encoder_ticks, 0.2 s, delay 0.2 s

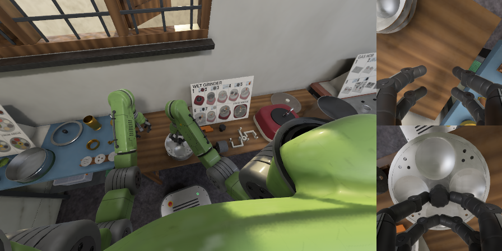R joints -19 -25 69 71 117 152 70, 424 -79 128, 0 0 -100, 40 92 0, 24, tips 19 -20 145, 18 21 146, -18 5 141, -18 -5 141. L joints -10 -2 56 64 105 165 44, 511 120 161, 0 0 -100, -32 95 0, 37, tips 18 26 146, 18 -27 147, -18 -27 147, -18 27 147. Torso joints 711. Base. Camera 97 -21 784, 50 -16 -85, -31 -95 0
1830,1762,2827,2853,3376,3774,2839,24,19,-20,145,18,21,146,-18,5,141,-18,-5,141,1934,2025,2690,2774,3244,3925,2546,37,18,26,146,18,-27,147,-18,-27,147,-18,27,147,711,0,0,2048

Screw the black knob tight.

1842,1722,2823,2895,3379,3768,3431,10,19,11,130,18,-22,122,-18,-19,125,-18,20,125,1933,2029,2681,2778,3248,3921,2550,38,18,27,146,18,-27,147,-18,-27,147,-18,27,147,713,0,0,2048
